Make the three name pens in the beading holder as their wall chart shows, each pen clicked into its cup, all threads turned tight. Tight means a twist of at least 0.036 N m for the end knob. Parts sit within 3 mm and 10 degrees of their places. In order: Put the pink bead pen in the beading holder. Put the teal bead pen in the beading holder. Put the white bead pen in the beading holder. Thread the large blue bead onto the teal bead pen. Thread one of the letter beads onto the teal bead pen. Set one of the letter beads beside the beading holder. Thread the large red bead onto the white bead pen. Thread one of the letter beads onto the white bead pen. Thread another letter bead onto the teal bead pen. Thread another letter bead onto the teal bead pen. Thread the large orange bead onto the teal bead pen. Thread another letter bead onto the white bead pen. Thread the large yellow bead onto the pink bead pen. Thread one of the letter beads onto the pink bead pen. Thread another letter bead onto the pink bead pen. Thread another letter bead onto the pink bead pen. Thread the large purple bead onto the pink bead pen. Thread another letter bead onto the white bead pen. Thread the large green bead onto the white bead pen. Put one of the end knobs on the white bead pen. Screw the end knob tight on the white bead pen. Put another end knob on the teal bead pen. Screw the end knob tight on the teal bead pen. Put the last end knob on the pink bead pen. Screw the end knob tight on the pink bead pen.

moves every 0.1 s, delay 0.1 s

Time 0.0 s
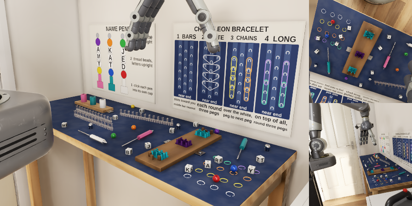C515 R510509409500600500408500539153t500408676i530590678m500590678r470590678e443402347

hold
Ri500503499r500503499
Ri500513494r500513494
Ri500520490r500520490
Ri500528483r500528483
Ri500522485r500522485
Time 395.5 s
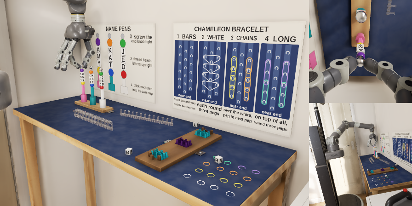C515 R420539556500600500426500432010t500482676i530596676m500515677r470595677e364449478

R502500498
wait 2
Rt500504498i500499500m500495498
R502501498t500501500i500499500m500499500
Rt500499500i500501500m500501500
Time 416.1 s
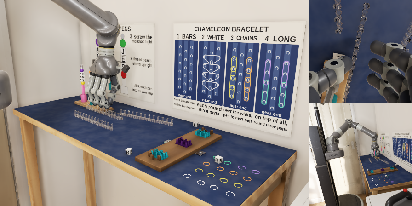C515 R453569512493600502444498417026t500475676i530523678m500523678r470523678e380448481

R499502504502507500500
R499502503502506500500
R500502503501505500500
R500501502
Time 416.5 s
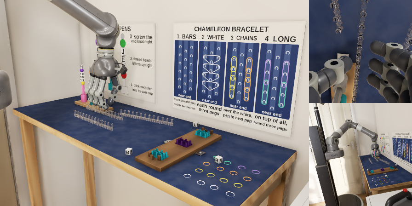C515 R453570514493600505435500424026t500475676i530523678m500523678r470523678e379449481

R499501501500502500500
hold
R500500500
hold
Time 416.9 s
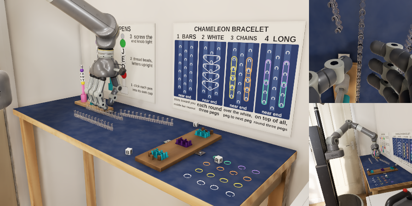C515 R452571515494600506432500427026t500475676i530523678m500523678r470523678e378450482

hold
R500505500498500502500
R501511500497500504500
R501513500
R501512499499500501500
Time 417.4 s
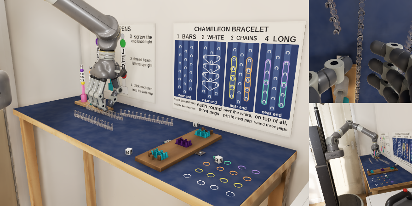C515 R453573515491600503432496427026t500475676i530523678m500523678r470523678e381452483

R499509500
R500506501
R500503500
hold
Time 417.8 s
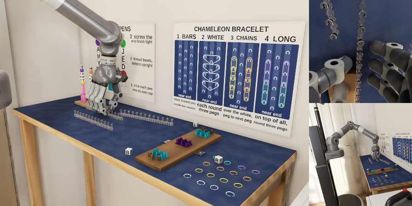C515 R453577515490599502432495427026t500475676i530523678m500523678r470523678e382455485

hold
hold
Rt500504500i500497500m500497500r500497500
Rt500505500i500496500m500496500r500496500
Rt500505500i500496500m500496500r500496500
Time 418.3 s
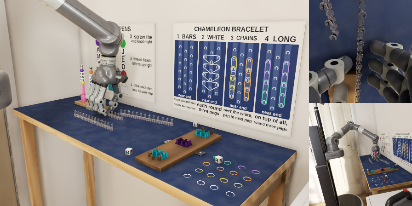C515 R453578515490599502432495427025t500475676i530523678m500523678r470523678e382455485

Rt500505500i500496500m500496500r500496500
Rt500505500i500496500m500496500r500496500
Rt500505500i500496500m500496500r500496500
Rt500505500i500496500m500496500r500496500
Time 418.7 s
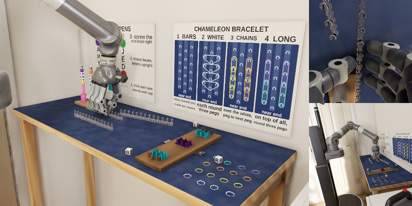C515 R453578515490599502432495427014t500481676i530518678m500518678r470518678e382455485

Rt500505500i500496500m500496500r500496500
Rt500505500i500496500m500496500r500496500
Rt500501500i500496500m500495500r500496500
Rt500499500i500496500m500501500r500496500
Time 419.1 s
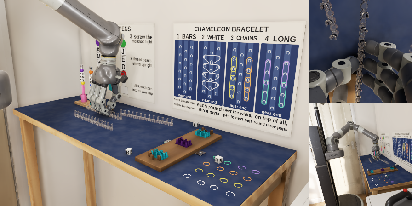C515 R453578515490599502432495427005t500486676i530513678m500514678r470513678e382455485

Ri500501500r500495500
Ri500501500r500498500
Rt500505498i500499499m500497499r500500499
Rt500507497i500497499m500495499r500500499
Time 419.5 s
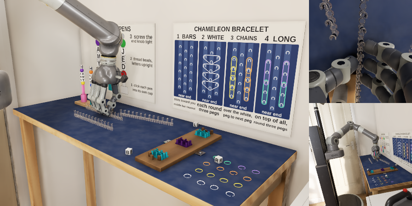C515 R453578515490599502432495427008t500484677i530512678m500515678r470510678e382455485

Rt500505498m500496499
Ri500498500
Rt500503499i500499500r500498499
hold
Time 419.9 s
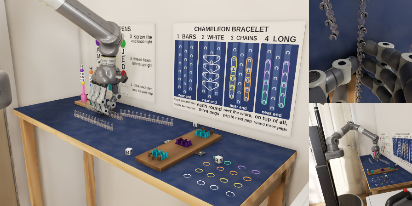C515 R453578515490599502432495427004t500486676i530511678m500513678r470512678e382455485

Rt500504499
hold
hold
Ri500498499m500497499
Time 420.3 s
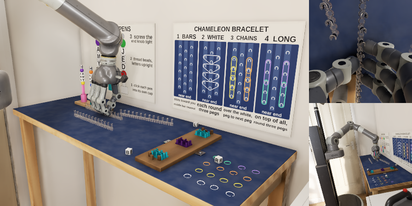C515 R453578515490599502432495427004t500486676i530511678m500513678r470511678e382455485

hold
hold
hold
R499500498
R497499497
